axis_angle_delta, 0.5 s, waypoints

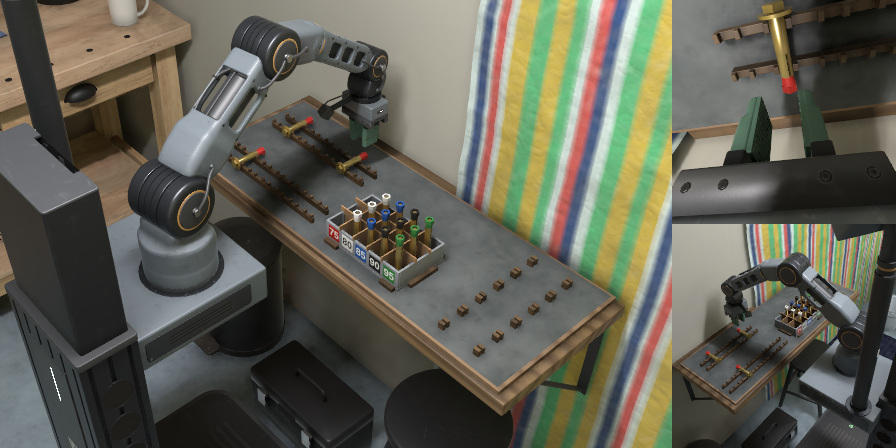R 607 83 94, -1 -1 -100, 2 100 -1, 28. Base. Camera -535 -1077 1216, 51 56 -65, 74 -67 1

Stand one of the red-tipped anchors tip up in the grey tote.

position: 0.4 0.4 -0.3; rotation: 0.50 -0.86 -0.06 0.4
base: 0.0 0.0 0.0
